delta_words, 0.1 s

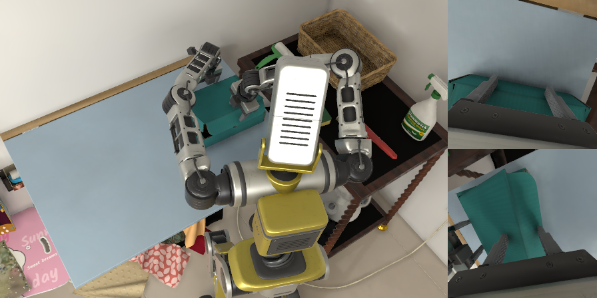R 139 1339 1084, -13 97 23, 50 26 -83, 61. L 15 1405 1245, -8 99 13, 86 0 52, 97. Base. Camera 1460, 6 82 56, 100 -7 0

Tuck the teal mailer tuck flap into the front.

R left 3 down 3 away 4 tipaway 1 tipleft 1 close 1 B500500500
